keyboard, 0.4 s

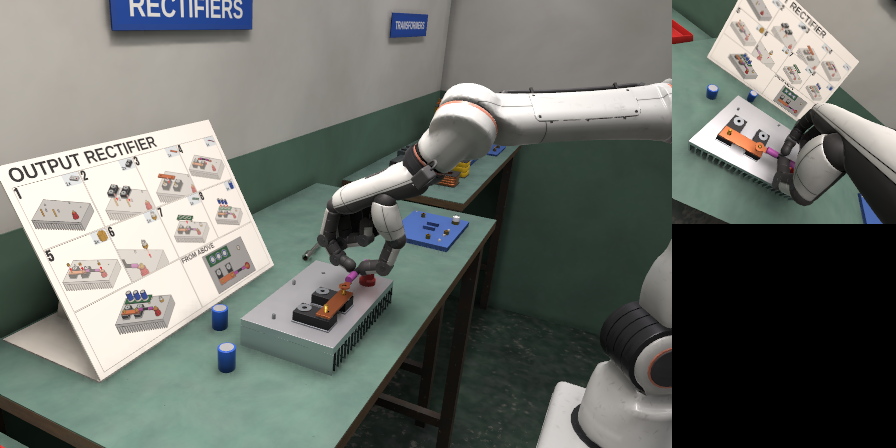R 58 391 810, 0 100 1, -88 0 47, 0, tips 24 52 154, 26 79 157, 9 64 89, -15 60 80, -31 59 73. Base. Camera 476, 2 36 93, 100 -6 0

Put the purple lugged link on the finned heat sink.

> f2 w1 thumb 2 0 -1
